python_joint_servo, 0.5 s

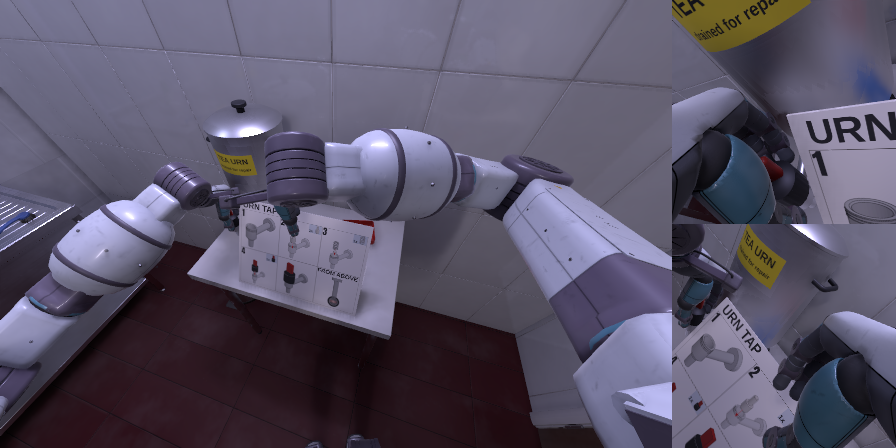R joints 86 29 -75 133 42 -104 85, 522 48 334, 5 2 -100, 99 10 6, 41, tips 21 27 153, 33 89 155, 9 88 154. L joints 49 47 -38 111 33 -83 49, 695 271 187, -1 0 -100, -99 -14 1, 48, tips 22 -24 153, 34 -92 154, 9 -92 155. Torso joints 544. Base. Camera 140 -10 722, 67 -8 -74, -12 -99 0
right.servo_j([1.496, 0.514, -1.306, 2.322, 0.734, -1.810, 1.476])
right.gripper.move(0.041)
right.move_thumb(0.021, 0.027, 0.153)
right.move_index(0.033, 0.089, 0.155)
right.move_middle(0.009, 0.088, 0.154)
left.servo_j([0.848, 0.825, -0.660, 1.946, 0.569, -1.454, 0.852])
left.gripper.move(0.048)
left.move_thumb(0.022, -0.024, 0.153)
left.move_index(0.034, -0.092, 0.154)
left.move_middle(0.009, -0.092, 0.155)
torso.move(0.544)
base.move(0.000, 0.000, 0.000)

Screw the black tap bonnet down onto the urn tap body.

right.servo_j([1.497, 0.513, -1.306, 2.323, 0.734, -1.811, 1.477])
right.move_middle(0.009, 0.088, 0.155)
left.servo_j([0.866, 0.754, -0.681, 1.948, 0.411, -1.656, 1.104])
left.move_middle(0.009, -0.092, 0.154)
